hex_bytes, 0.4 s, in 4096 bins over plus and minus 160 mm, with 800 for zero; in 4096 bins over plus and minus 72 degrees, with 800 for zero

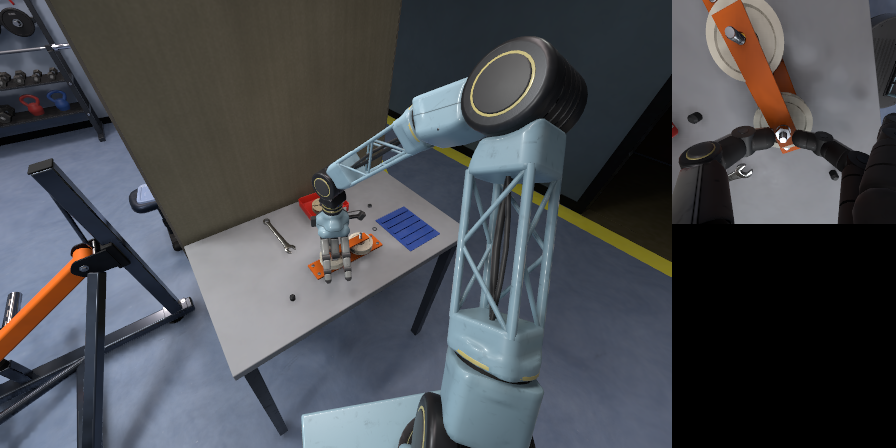R -11 719 634, 0 100 0, 15 0 -99, 19, tips 0 -23 158, 30 125 157, 0 20 160, -30 124 157. Camera 788, 0 69 73, 100 0 0

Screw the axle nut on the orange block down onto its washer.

7FB8007FE7FE80A5DCEF180083B7FC8008008008007C8803800800800
